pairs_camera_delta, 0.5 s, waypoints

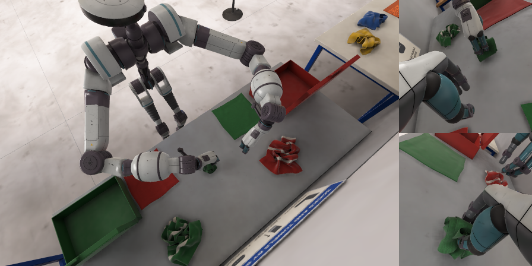R 53 176 1124, 8 42 90, 90 -43 12, 17, tips 20 35 153, 30 72 154, 6 74 154. L 270 59 1048, 14 36 92, 66 -73 18, 32, tips 21 -32 153, 30 -84 154, 6 -84 155. Base. Camera 1988, -7 -42 -90

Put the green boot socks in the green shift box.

R: position x=-18 y=-10 z=-29 rotation rx=+0.3 ry=+0.2 rz=+0.4 grip=-15 thumb thumb_x=+2 thumb_y=+16 thumb_z=-4 index index_x=-1 index_y=-12 index_z=-4 middle middle_x=+0 middle_y=-5 middle_z=-2 | L: position x=+0 y=+0 z=+1 rotation rx=+0.2 ry=+0.1 rz=+0.0 grip=+1 thumb thumb_x=+0 thumb_y=+0 thumb_z=+0 index index_x=+0 index_y=-1 index_z=+1 middle middle_x=+0 middle_y=+0 middle_z=+0 | base forward=+0 left=+0 turn_left=+0.0
